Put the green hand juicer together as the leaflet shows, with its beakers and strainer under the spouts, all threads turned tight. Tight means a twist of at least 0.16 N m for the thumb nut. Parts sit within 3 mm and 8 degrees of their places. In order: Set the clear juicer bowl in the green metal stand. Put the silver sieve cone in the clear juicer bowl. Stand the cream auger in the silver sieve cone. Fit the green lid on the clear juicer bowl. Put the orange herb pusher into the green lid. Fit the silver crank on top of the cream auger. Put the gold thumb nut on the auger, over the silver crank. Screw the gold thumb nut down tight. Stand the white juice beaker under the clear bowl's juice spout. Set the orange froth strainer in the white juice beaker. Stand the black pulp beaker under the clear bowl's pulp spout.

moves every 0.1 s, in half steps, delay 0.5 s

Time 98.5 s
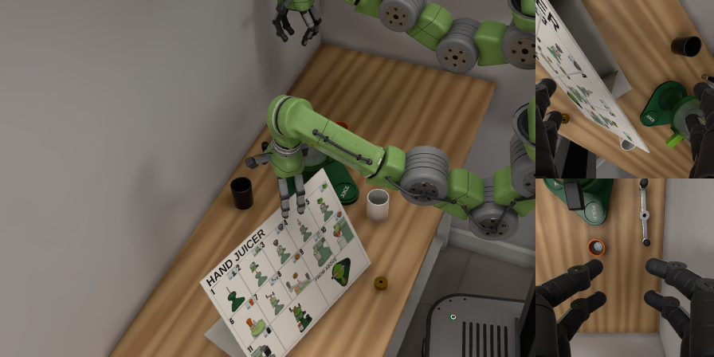C547 R493804657499600491411503546040t519472646i518528646m482528646r482472646e559770629 L481813531488598517469480593126t518574647i518426647m482426647r482574647e557786508

R472598471510496511500
R469600473509496509500
R465602479507498510500
R465602484507498510500
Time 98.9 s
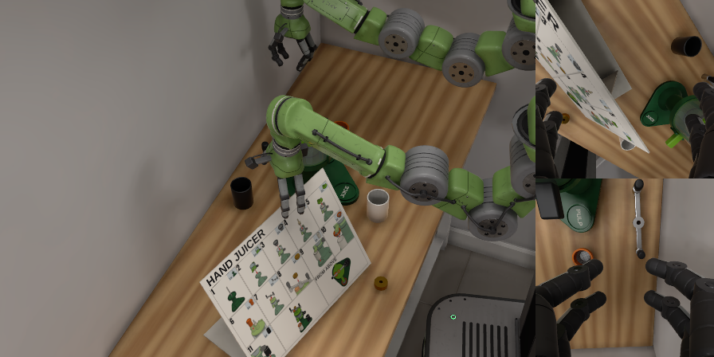C547 R487826651494600497410496543040t519472646i518528646m482528646r482472646e560789623 L481813531488598517469481593126t518574647i518426647m482426647r482574647e557786508

R473604491509496509500
R482600496508496507500
R492574497505498506500
R500544500504498504500
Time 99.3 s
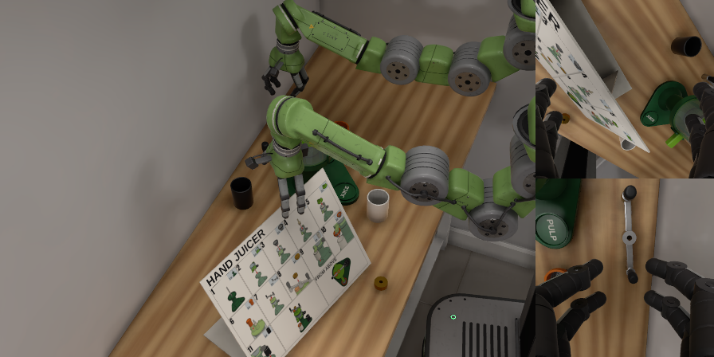C547 R479850645487599503410487541040t519472646i518528646m482528646r482472646e559804618 L481813531488598517469480593126t518574647i518426647m482426647r482574647e557786508

R504520500
hold
hold
hold
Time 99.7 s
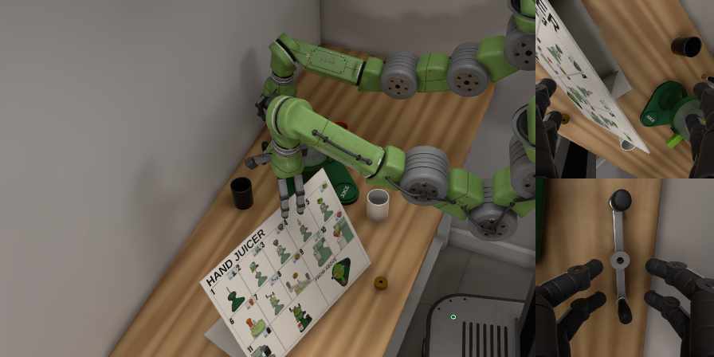C547 R474871644482598507410481538040t519472646i518528646m482528646r482472646e560811616 L481813531488598517469480593126t518574647i518426647m482426647r482574647e557786508

hold
R503496501
hold
hold
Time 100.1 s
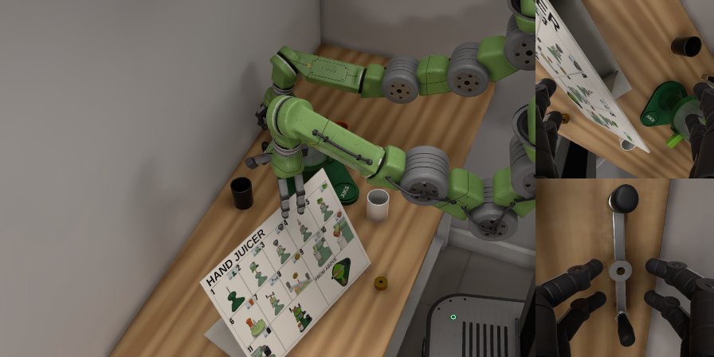C547 R474874644481598508410480537040t519472646i518528646m482528646r482472646e560813616 L481813531488598517469480593126t518574647i518426647m482426647r482574647e557786508

hold
R504520503t500505500i500496500m500495500r500504500 Lt500494500i500506500m500506500r500494500
R504540504 Lt500489500i500511500m500511500r500489500
R504548503498500501500t500505500i500496500r500504500 Lt500489500i500512500m500512500r500488500
R502540499t500505500i500496500m500496500r500504500 Lt500491500i500511500m500511500r500489500
R504526498t500504500i500496500m500496500r500504500 Lt500494500i500511500m500511500r500489500
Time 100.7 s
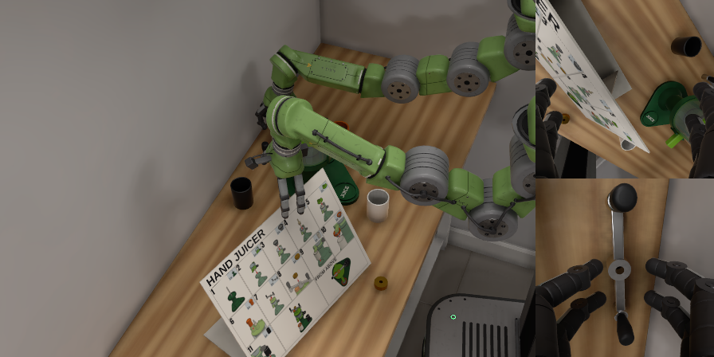C547 R474873644481598508410479537040t519472646i518528646m482528646r482472646e560812616 L481813531488598517469480593126t518574647i518426647m482426647r482574647e557786508

R504514498t500504500i500496500m500496500r500504500 Lt500495500i500511500m500511500r500489500
Rt500504500i500496500m500496500r500504500 Lt500495500i500511500m500511500r500489500
R505500497t500504500i500496500m500496500r500504500 Lt500493500i500511500m500511500r500489500
Rt500504500i500496500m500496500r500504500 Lt500492500i500511500m500511500r500489500
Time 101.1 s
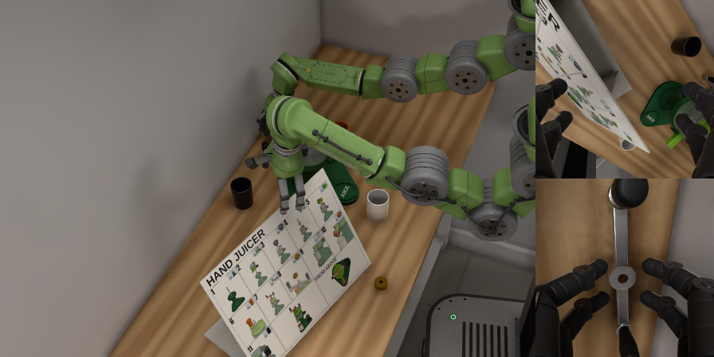C547 R474882645481598508410480538029t519478646i518524646m482523646r482477646e560812617 L481813531488598517469480593106t518561647i518439647m482439647r482561647e557786508

Rt500504500i500496500m500496500r500504500 Lt500491500i500511500m500511500r500489500
Rt500504500i500496500m500496500r500504500 Lt500491500i500512500m500512500r500488500
Rt500504500i500496500m500496500r500504500 Lt500491500i500512500m500512500r500488500
Rt500499500i500496500m500501500r500504500 Lt500492500i500505500m500505500r500495500
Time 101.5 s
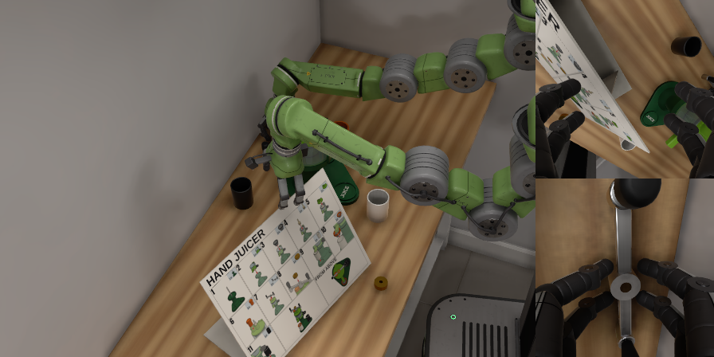C547 R474885645481598508410479538019t519484646i518519646m482518646r482481646e559812617 L481813531488598517469480593085t518554647i518453647m482453647r482547647e557786508

Ri500501500m500501500r500504500 Lt500490500i500504500m500504500r500496500
Rt500504498i500495498m500494498r500504498 Lt500499499i500503499m500503499r500497499
R504494500t500510496i500487495m500486495r500511495 Lt500496499i500510498m500510498r500490498
R504478500t500515494i500480491m500479491r500518491 Lt500497500i500501500m500501500r500499500
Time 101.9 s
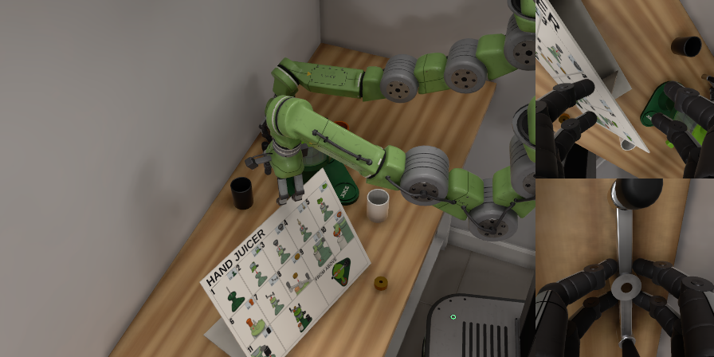C547 R474885645481598508410479537012t519487647i518515647m482515647r482486646e560813617 L481813531488598517469480593060t518542647i518467647m482467647r482533647e557786508

R504458498i500480491m500480491r500519491 Lt500495500
R504438498t500514494m500482492 Lt500495501
R504432498i500482492 Lt500497499i500504499m500504499r500496499
R504452498 Lt500498500i500499500m500499500r500501500
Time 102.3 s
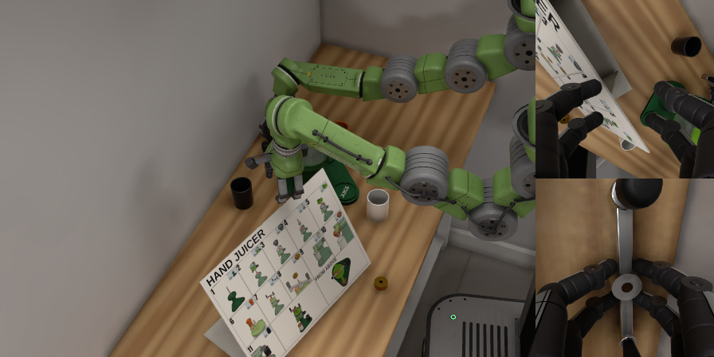C547 R474885645481598507410480538011t519488646i518514646m482514646r482487646e560813617 L481813531488598517469480593048t518536646i518472646m482472646r482528646e557786508

hold
R504496498
hold
hold
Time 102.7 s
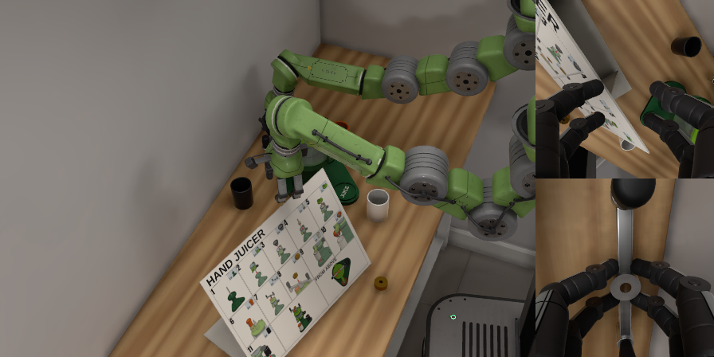C547 R474874645481598508410479538009t519488646i518513646m482512646r482487646e561813616 L481813531488598517469480593042t518530647i518472646m482472646r482528646e557786508

R504486498e496482500 L504488498e494492501
R504470498e496468500 L504472498e494476501
R504452498e496458500 L504456498e494460501
R505450497e496456500 L506452499e494456501
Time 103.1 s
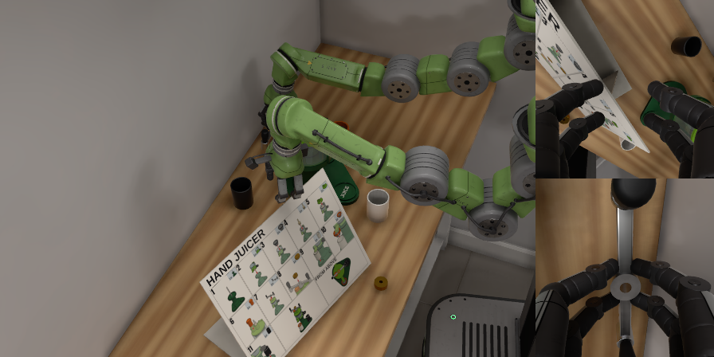C547 R474872645481598508410479538009t519488646i518513646m482512646r482487646e560812616 L481813531488598517469480593042t518529647i518471647m482471647r482529647e557786508

R504452498e496454500 L504452498e494456501
R504458498e496454500 L504458498e494460501
R504460498e496456500 L504464498e494464501
R504464498e497458499 L504468498e496468502
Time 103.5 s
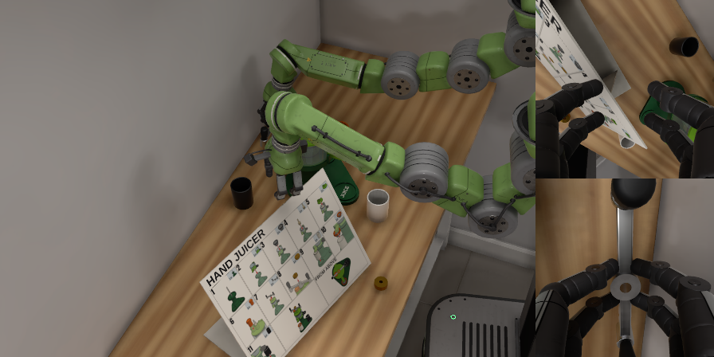C547 R474867645481598508410479538009t519488646i518513646m482512646r482487646e560808616 L481808531488598517470480593042t518529647i518471647m482471647r482529647e557781508

R504478498e496464500 L504480498e496478500
hold
hold
hold
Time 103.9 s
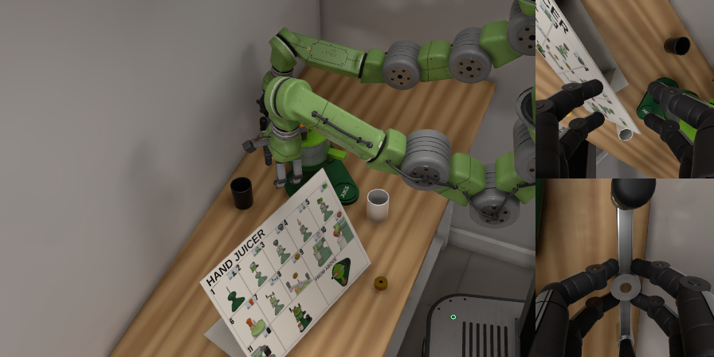C547 R474858645481598508410479538009t519488646i518513646m482512646r482487646e560799616 L481799531488598517469480593042t518529647i518471647m482471647r482529647e557772508

L502498499
R504494498
R510470484
R520436463501502502500
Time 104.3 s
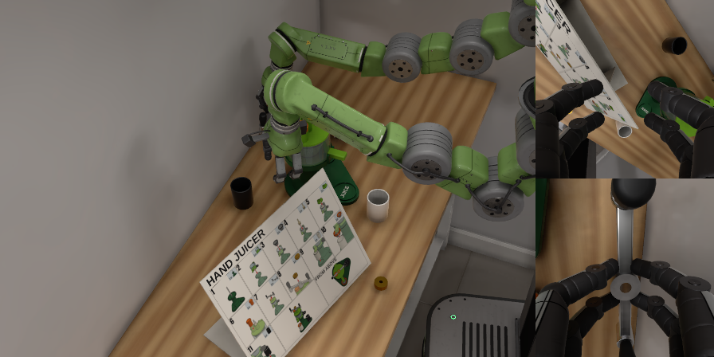C547 R474856645481598507410480538009t519488646i518513646m482512646r482487646e560796616 L481797531488598517470480593042t518529647i518471647m482471647r482529647e557770508

R525416447
R527412442
R527412442
R527414442497502499500
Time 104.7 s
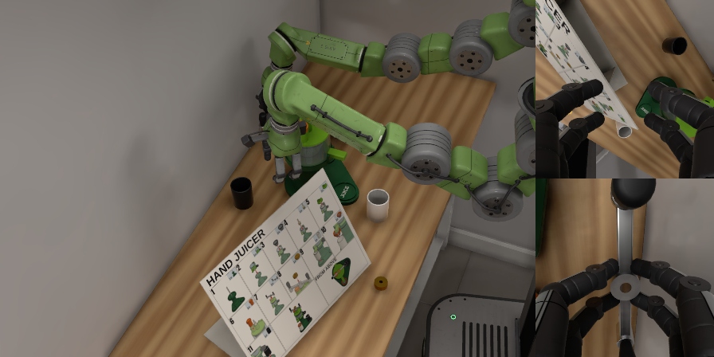C547 R474854644481598508410480538009t519488646i518513646m482512646r482487646e561796616 L481797531488598517469480593042t518529647i518471647m482471647r482529647e557769508

R529418441
R529418438
R533422436
R534424434
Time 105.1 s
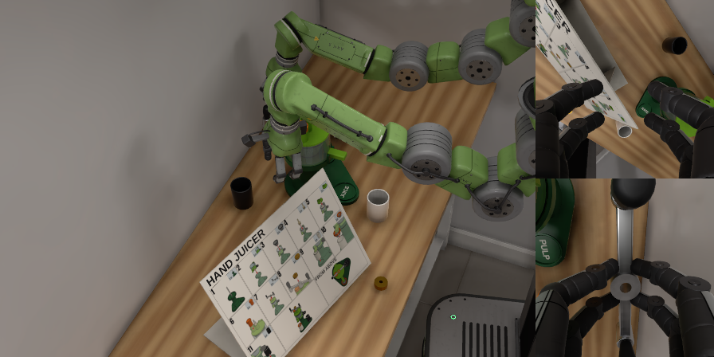C547 R479837633480598508410478538009t519488646i518513646m482512646r482487646e564798610 L481796531488598517469480593042t518529647i518471647m482471647r482529647e557769508

R539428431
R540432428
R542438428
R543444429
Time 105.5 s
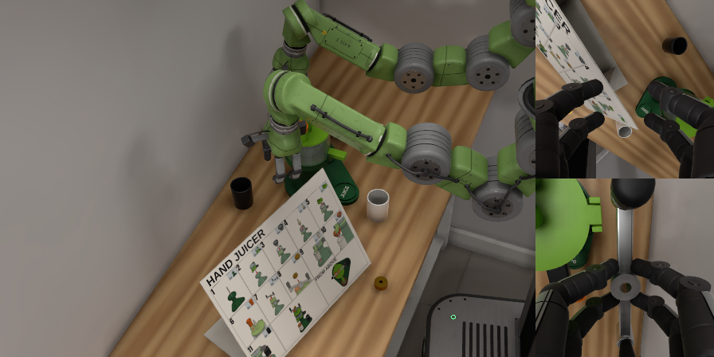C547 R486819619479598508411478539009t519488646i518513646m482512646r482487646e566795605 L481797531488598517469480593042t518529647i518471647m482471647r482529647e557769508

R533472450502500499500
R518506478
R506518495501500497500
R501508502
